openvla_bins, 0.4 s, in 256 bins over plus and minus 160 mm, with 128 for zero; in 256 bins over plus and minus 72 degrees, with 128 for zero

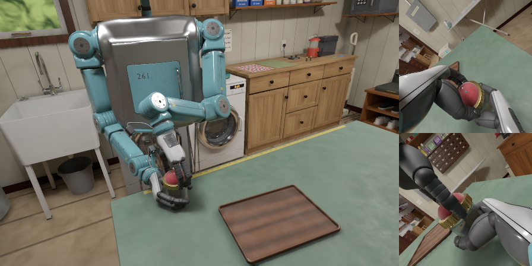R -41 188 708, 98 13 -13, -18 55 -81, 40, tips 15 19 123, 21 82 127, 5 67 125. L -74 134 686, 3 88 48, -64 -35 69, 66, tips 15 -8 124, 24 -88 125, 6 -89 125. Camera 511, -6 -89 -44

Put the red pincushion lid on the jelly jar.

128 128 128 128 128 128 67 129 128 128 128 128 128 128 128 128 129 131 128 125 129 127 136 128 128 128 128 128 128 128 128 128
